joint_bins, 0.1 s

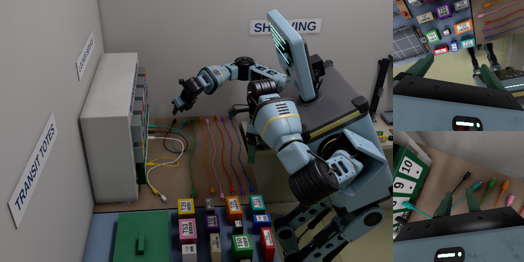R joints 122 61 -94 99 56 -89 94, 589 -457 114, 34 -46 -82, -82 -58 -1, 32. L joints 149 49 -76 117 127 -111 49, 356 214 335, 0 -1 -100, -48 -88 1, 110. Torso joints 378. Base. Camera 626 1227 1056, -6 -84 -53, -100 8 -1

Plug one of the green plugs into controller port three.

126 129 129 129 128 120 142 75 128 128 128 128 128 128 128 255 128 128 128 128
